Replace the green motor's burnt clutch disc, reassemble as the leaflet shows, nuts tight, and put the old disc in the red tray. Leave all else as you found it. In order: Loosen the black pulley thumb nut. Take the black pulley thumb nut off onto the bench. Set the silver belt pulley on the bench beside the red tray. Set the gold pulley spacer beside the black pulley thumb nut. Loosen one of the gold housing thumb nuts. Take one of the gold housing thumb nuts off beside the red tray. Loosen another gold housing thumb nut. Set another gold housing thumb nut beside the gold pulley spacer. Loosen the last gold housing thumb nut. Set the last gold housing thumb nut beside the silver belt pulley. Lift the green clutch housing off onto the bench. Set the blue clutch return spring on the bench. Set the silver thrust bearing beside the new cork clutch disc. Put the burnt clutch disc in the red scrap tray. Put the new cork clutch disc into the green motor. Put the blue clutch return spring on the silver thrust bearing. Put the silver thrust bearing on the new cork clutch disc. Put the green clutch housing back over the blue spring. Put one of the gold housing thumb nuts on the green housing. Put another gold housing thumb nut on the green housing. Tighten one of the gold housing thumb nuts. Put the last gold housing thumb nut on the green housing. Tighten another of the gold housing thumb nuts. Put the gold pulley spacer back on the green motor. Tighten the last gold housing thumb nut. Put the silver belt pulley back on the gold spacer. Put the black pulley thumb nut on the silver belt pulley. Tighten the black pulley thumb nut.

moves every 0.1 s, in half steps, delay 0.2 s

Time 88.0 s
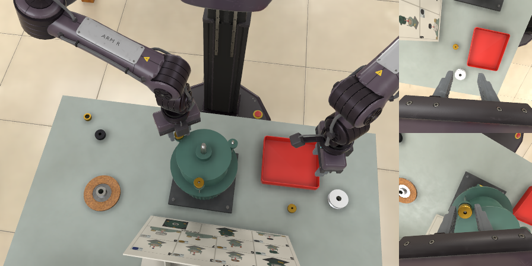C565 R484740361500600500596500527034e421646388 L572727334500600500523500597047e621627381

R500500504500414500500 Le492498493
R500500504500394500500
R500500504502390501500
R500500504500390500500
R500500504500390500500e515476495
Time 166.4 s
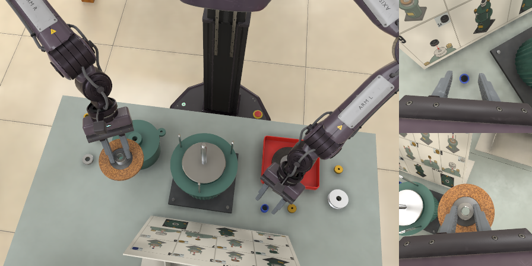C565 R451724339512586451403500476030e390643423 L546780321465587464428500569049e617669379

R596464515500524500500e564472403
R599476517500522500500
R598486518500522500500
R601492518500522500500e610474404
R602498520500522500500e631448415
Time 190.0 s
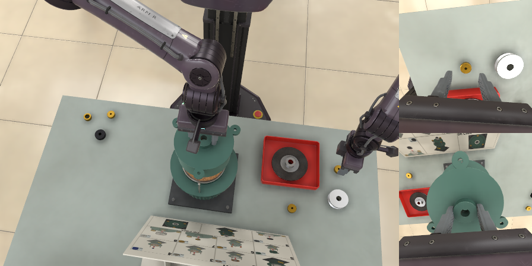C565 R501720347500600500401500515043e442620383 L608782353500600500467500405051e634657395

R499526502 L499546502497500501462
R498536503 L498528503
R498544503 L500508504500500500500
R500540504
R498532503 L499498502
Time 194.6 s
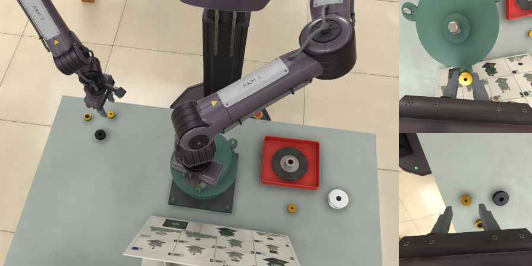C565 R420782406501600500468500405051e385656444 L497736326500600500591500458024e559642359

hold
hold
R504498500 L503498502
R505498499 L506498501
hold
hold
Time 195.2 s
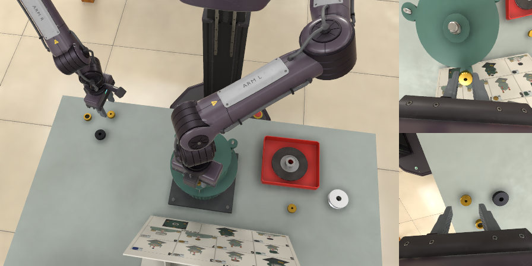C565 R420782405500600500468500405051e386656444 L497736326500600500591500458024e559642359

hold
R502522501 L502502504
R502546501 L502506504
R502554504 L503510502
R502548501499500502462 L503510502
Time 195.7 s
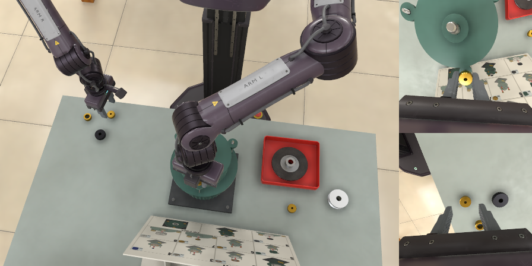C565 R420787405500600500468500405051e386659440 L497737326500600500591500458024e559642359

R502528501 L503512502
R502508504 L502512504
R502500504500500500500 L502506504
hold
L504500505500500500500
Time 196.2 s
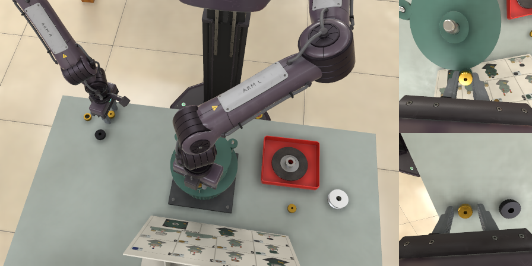C565 R420794405500600500468500405025e388663436 L497740326500600500591500458024e559644359

hold
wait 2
R503464499 L504500505500546500500
R504428493500498500500 L502500504500594500500
R507414472500490500500 L504500505500610500500e481472505
R510416452502484501500 L504500505500610500500
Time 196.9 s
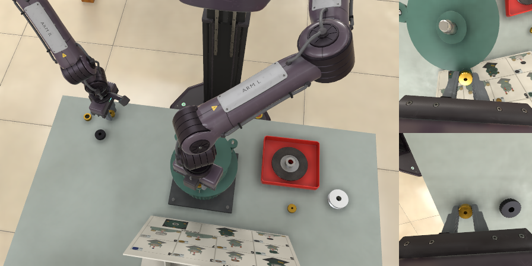C565 R420789405500600500468500405024e386659440 L497740326500600500578500438024e558642359

R512418440502482501500 L504500505500610500500
R512420435500480500500 L504500505500610500500
R516420433500480500500 L504500505500610500500
R515422435502480501500e507478456 L505500503500608500500e483486506
R515422435502480501500 L503500502500608500500e489496503
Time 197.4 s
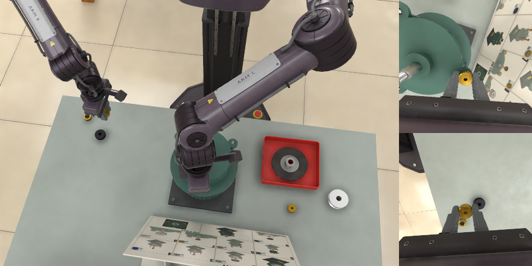C565 R423766390500600500483500401024e386653438 L497740326500600500485500401024e555634361

R513422434500480500500 L503500502500610500500e493506500
R513422434500480500500 L503498502500610500500e496508500
R512422435500478500500 L503498502500608500500e493508500
R515420435500478500500 L503498502500608500500e492500502
R514422436499480502500e524458447 L503498502500610500500e490504501
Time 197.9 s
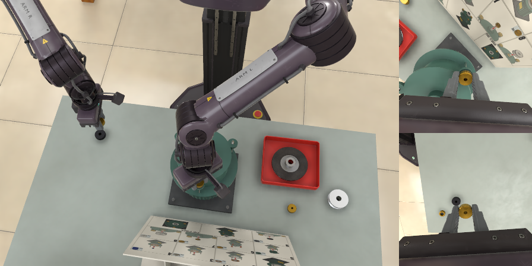C565 R426745371500600500503500400024e389646427 L497740326500600500407500464024e554634361

R514432445499484502500e528446449 L503498502500610500500e493504500
R510446455500486500500e527448458 L503498502500610500500e493504500
R507468476 L503498502500610500500e493506500
L502498501500608500500e493508500
L501498503500610500500e492502502
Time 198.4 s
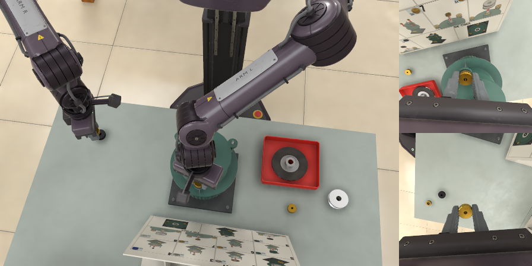C565 R429727356500600500519500402024e394635417 L497740326500600500422500563024e554633361

L501498503500610500500e492500502
R502498501 L501498503500610500500e493506500
L501498503500610500500e496506500
L502498504500608500500e493506500
L502498504500610500500
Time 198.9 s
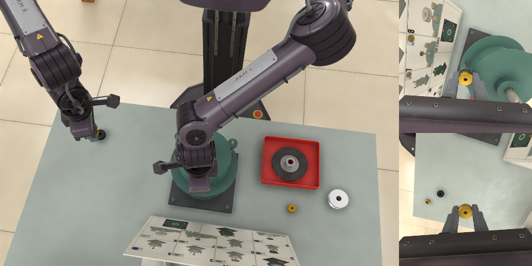C565 R429727356500600500519500402024e394635417 L497740326500600500515500599024e554633361

L502498504500610500500
L502498504500602500515
R503498502 L502498504500568500510
hold
L502498504500464500500
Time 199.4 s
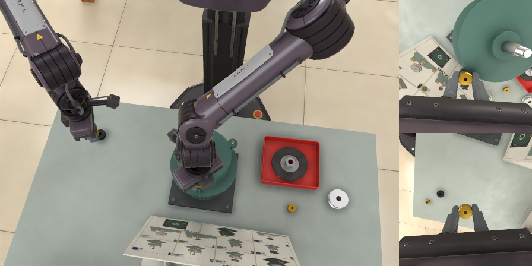C565 R428727356500600500519500402024e394635417 L497740326500600500591500542024e551628363

L502498504500414500500
L503498502500392500500
L503500502500390500500
L503500502500392500500
L503498502500392500500
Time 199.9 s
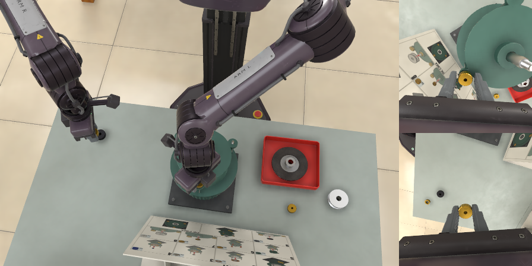C565 R429727356500600500519500402024e394635417 L497740326500600500553500585034e554634361

L503498502500390500500
L503498502500390500500
L503500502498390499500
L503500502498390499500
L502498504500392500500e498516496
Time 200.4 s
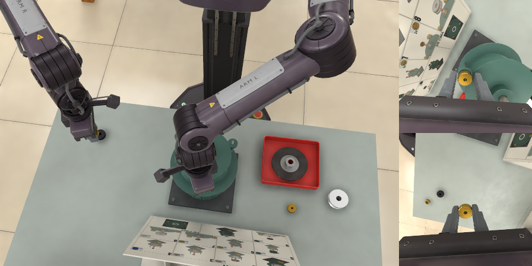C565 R429727356500600500519500402024e394635417 L497740326500600500444500583034e558643359

L502498504499392502500e495504501
Re504500493 L502498504500390500500e490502501
L503500502500390500500e492502502
L502498504500392500500e496506500
L502494501500392500500e493502500
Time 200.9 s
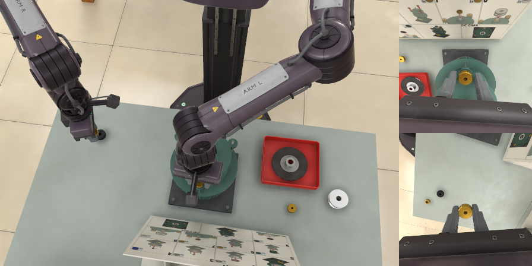C565 R429728356500600500519500402024e394636417 L497741326500600500400500503034e559645359

L503498502500390500500e491500499
L502500504500390500500e492502502
L502500504500390500500e493504500
L503498502500392500500e494502499
L503496502500390500500e494500499
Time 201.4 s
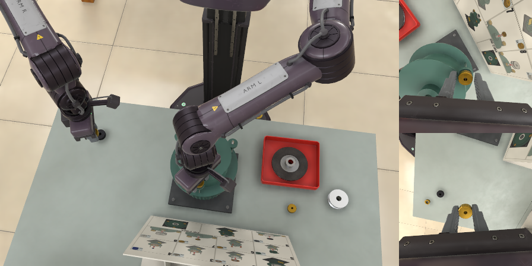C565 R429727356500600500519500402024e394636417 L497740326500600500447500415034e559645359

L503500502500390500500e493506500
L503500502500390500500e493506500
L503498502500390500500e493504500
L502498504500392500500e493504500
L502498504500398500479e491500499
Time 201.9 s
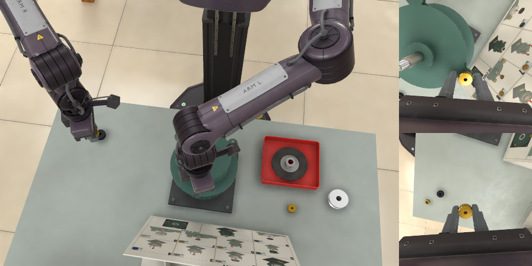C565 R429727356500600500519500402024e394635417 L497740326500600500556500417034e559645359

L502498504500432500500
hold
L503500502500536500500
L502498501500586500500e485480503
L501498503499606502500
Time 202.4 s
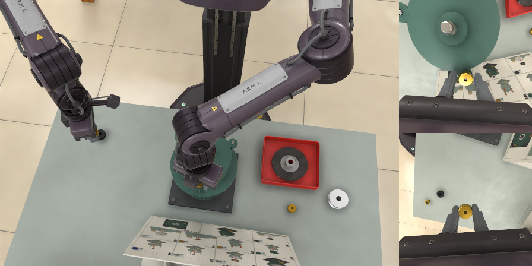C565 R429727356500600500519500402024e394635417 L497740326500600500587500452029e558644359

L501498503499610502500e485468505
L501498503500610500500
L502498504500610500500
L502498504500608500500
L502498504500608500500
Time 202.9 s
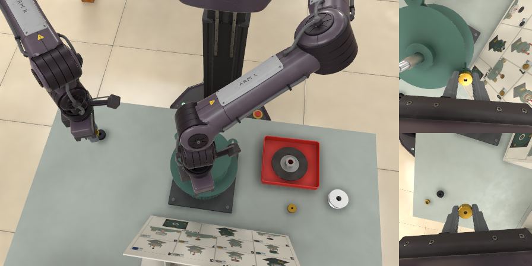C565 R429727356500600500519500402024e394636417 L497740326500600500505500400024e556636360

L502498504500610500500e487500502
L502498504500610500500e494510499
L502498504500608500500e493504500
L502498504500608500500e492500502
L502498504500610500500e495502501
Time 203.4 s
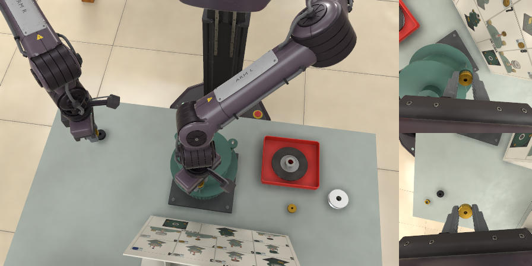C565 R429727356500600500519500402024e394635417 L497740326500600500416500445024e554633361

L502498504500610500500e496508500
L502498504500610500500e496506500
L502498504500610500500e496508500
L502498504500610500500e495502501
L502498504500608500500e495502501
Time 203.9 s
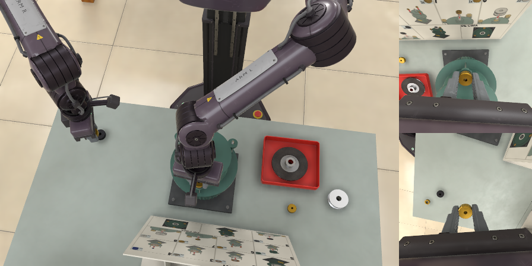C565 R429727356500600500519500402024e394635417 L497740326500600500411500545024e554633361

L502498504500608500500e496508500
L502498504500610500500e496506500
L502498504500610500500e493506500
L502498504500604500515e495502501
L502498504500574500510
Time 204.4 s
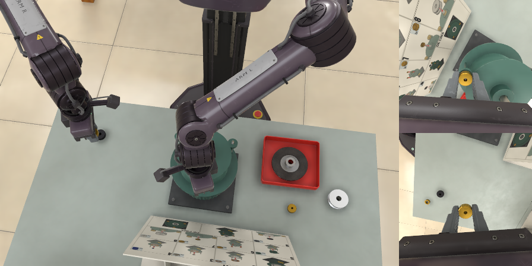C565 R429727356500600500519500402024e394635417 L497740326500600500494500600024e554633361

L502498504500542500500
L502498504500518500500
hold
L504498500
hold
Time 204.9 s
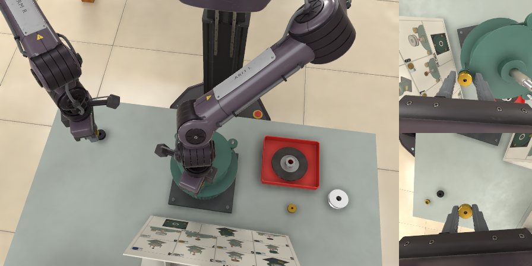C565 R429727356500600500519500402024e394635417 L497740326500600500542500591039e553632362

hold
hold
hold
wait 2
L503498502500454500500
L502498501500408500500
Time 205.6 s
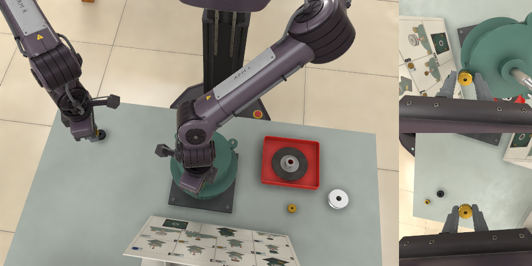C565 R429727356500600500519500402024e394635417 L497740326500600500542500591034e553632362

L503500502499392502500
L502500504499390502500
L503498502500390500500
L502498504500392500500
L502498504500392500500
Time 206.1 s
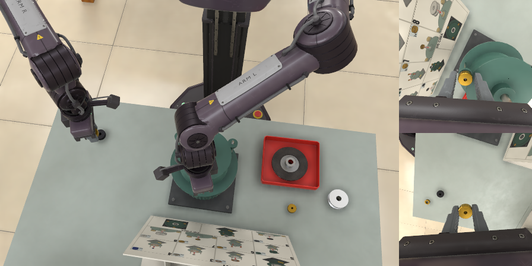C565 R429727356500600500519500402024e394635417 L497740326500600500448500586034e557640360

L503498502500390500500e498522499
L503500502500390500500e495514497
L503498502500390500500e494508499
L502498504500392500500e492502502
L501498503500392500500e490502501
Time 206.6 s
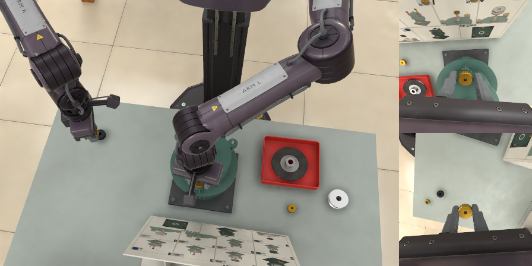C565 R429727356500600500519500402024e394635417 L497740326500600500400500508034e559645359

L502498504500390500500e493504500
L502498504500390500500e492500502
L503498502500390500500e493504500
L503500502500392500500e493506500
L502500504500392500500e492500498
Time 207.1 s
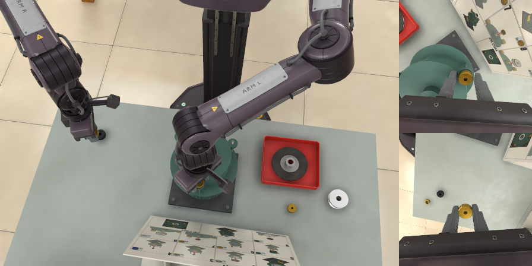C565 R429727356500600500519500402024e394635417 L497740326500600500443500418034e559645359

L502498504500390500500e493502500
L502498504500390500500e493502500
L503498502500390500500e493502500
L503498502500392500500e493502500
L503500502500396500479e492502498
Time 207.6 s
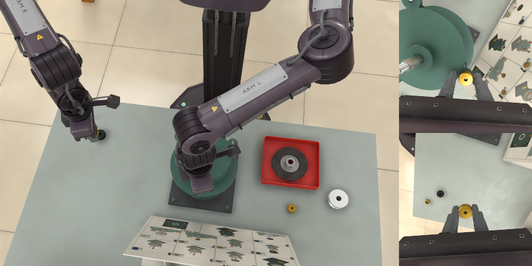C565 R429727356500600500519500402024e394635417 L497740326500600500543500409034e559645359

L503498502500426500500
L502498504500466500500
L502500504500528500500
L503498502500582500500e485476503
L502498504499606502500
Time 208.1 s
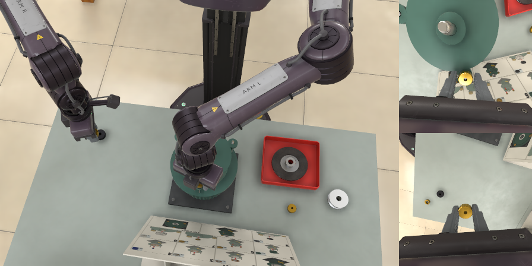C565 R429727356500600500519500402024e394635417 L497740326500600500583500445025e559645359

L502498504500610500500
L502498504500610500500
L501498503500610500500e477474507
L501498503500610500500
L502498504500610500500
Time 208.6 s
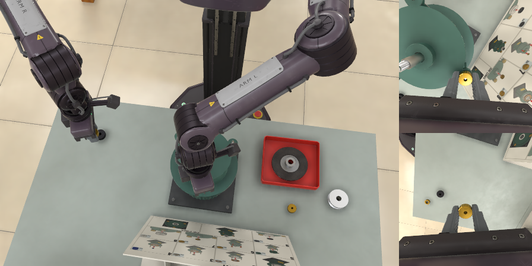C565 R429727356500600500519500402024e394635417 L497740326500600500506500400024e555636360

L502498504500610500500e489496503
L502498504500608500500e498508499
L502498504500608500500e496508500
L502498504500610500500e495502501
L502498504500610500500e493506500
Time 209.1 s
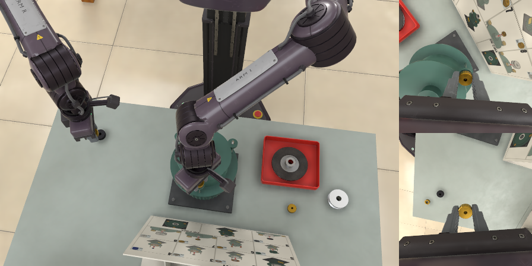C565 R429727356500600500519500402024e394635417 L497740326500600500417500445024e554634361

L502498504500610500500e493506500
L502498504500608500500e493506500
L502498504500610500500e493506500
L502498504500610500500e493506500
L502498504500608500500e492500502
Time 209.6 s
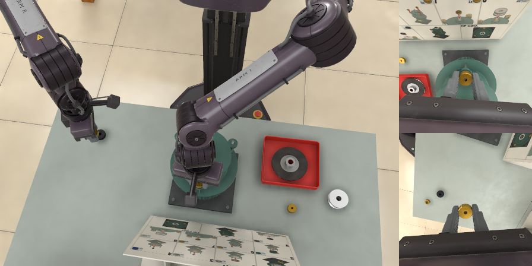C565 R429727356500600500519500402024e394635417 L497740326500600500411500545024e554634361

L502498504500608500500e492500502
L502498504500610500500e496508500
L502498504500610500500e496508500
L502498504500610500500e492500502
L503498502500610500500e493506500
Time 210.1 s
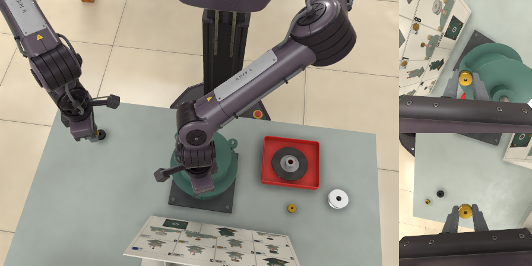C565 R429727356500600500519500402024e394635417 L497740326500600500505500600024e554633361

L503498502500610500500e493506500
L503498502500608500500
L503498502500602500514
L503498502500568500510
hold
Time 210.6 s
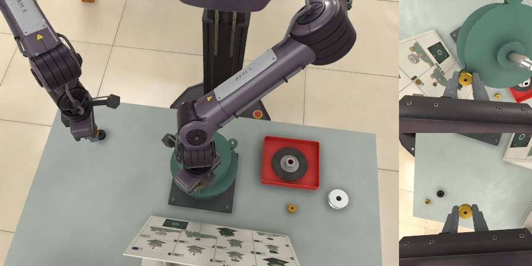C565 R429727356500600500519500402024e394635417 L497740326500600500583500556024e552630362

L503498502500464500500
L503498502500414500500
L503500502500394500500
L503498502500390500500
L502498504500390500500
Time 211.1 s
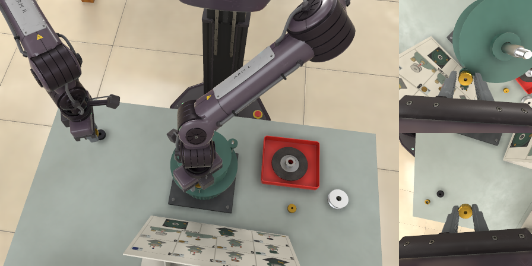C565 R429727356500600500519500402024e394635417 L497740326500600500570500572034e554634361

L502500504500392500500
L503500502500390500500
L503498502500390500500
L503498502500392500500
L502500504500392500500e498522499
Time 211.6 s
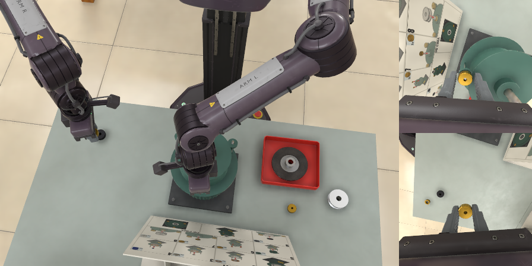C565 R429727356500600500519500402024e394635417 L497740326500600500472500596034e558642359

L502500504500392500500e495510501
L503498502500390500500e493502500
L503498502500390500500e493500500
L502498504500392500500e493502500
L502498504500392500500e493502500
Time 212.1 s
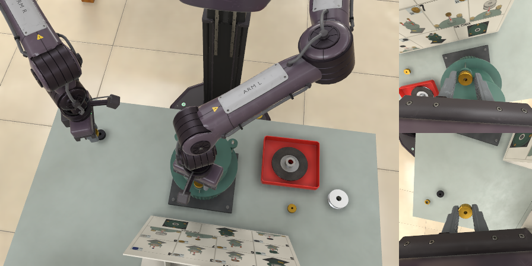C565 R429727356500600500519500402024e394635417 L497740326500600500401500513034e559644359

L503498502500390500500e493504500
L503500502500390500500e493506500
L503498502500390500500e493504500
L502498504500390500500e493502500
L502498504500390500500e492500502
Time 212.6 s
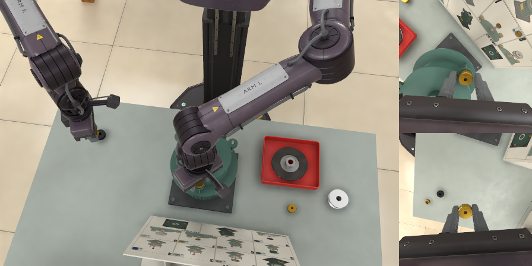C565 R429727356500600500519500402024e394635417 L497740326500600500438500421034e559645359

L502498504500392500500e493504500
L503498502500392500500e492502502
L503500502500390500500e491506499
L503498502500390500500e491502499
L503498502500392500500e492504502
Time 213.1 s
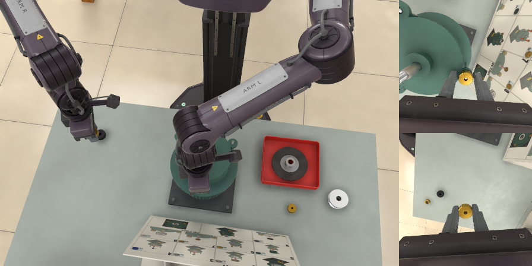C565 R429727356500600500519500402024e394635417 L497740326500600500538500407034e559645359

L501498503500398500479e490506501
L502500504500430500500
L502498504499468502500
hold
L503498502500498500500
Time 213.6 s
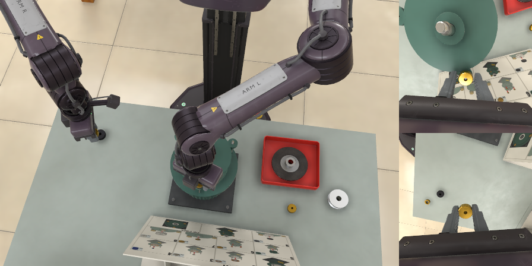C565 R429727356500600500519500402024e394635417 L497740326500600500590500457034e559646359

hold
hold
hold
hold
L503498502500546500500
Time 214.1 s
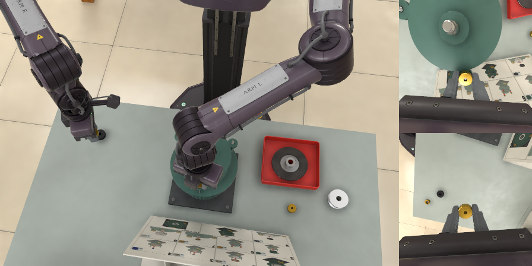C565 R429727356500600500519500402024e394635417 L497740326500600500591500458024e559646359

L502498501500594500500
L502498501500608500500e485472503
L501498503500608500500
L501498503500610500500
L501498503500610500500e480472507
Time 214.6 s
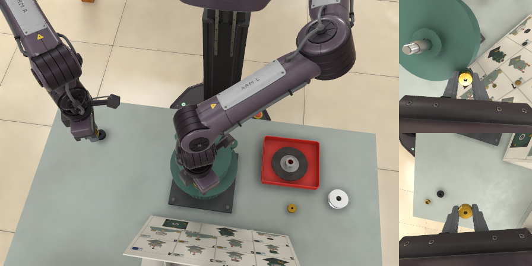C565 R429727356500600500519500402024e394635417 L497740326500600500536500407024e557640360

L501498503500610500500
L502498504500608500500
L502498504500608500500e488488505
L502498504500610500500e490504501
L502498504500610500500e493506500
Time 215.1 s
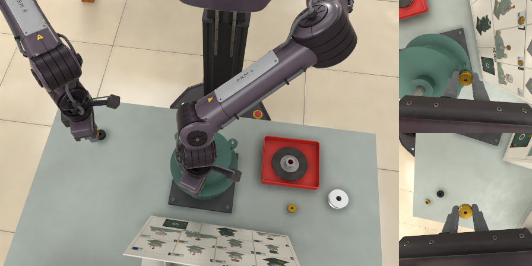C565 R429727356500600500519500402024e394635417 L497740326500600500438500422024e554633361

L502498504500610500500e493506500
L502498504500610500500e493506500
L502498504500608500500e493508500
L502498504500608500500e493506500
L502498504500610500500e492500502
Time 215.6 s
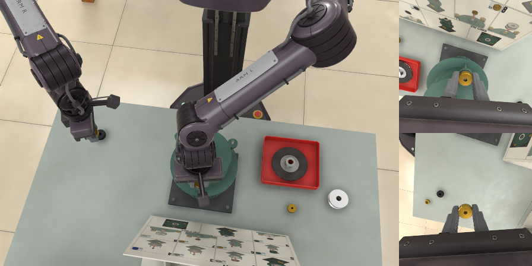C565 R429727356500600500519500402024e394635417 L497741326500600500401500515024e554634361

L502498504500610500500e490506501
L502498504500610500500e496508500
L502498504500610500500e496508500
L502498504500608500500e492500502
L502498504500608500500e492500502
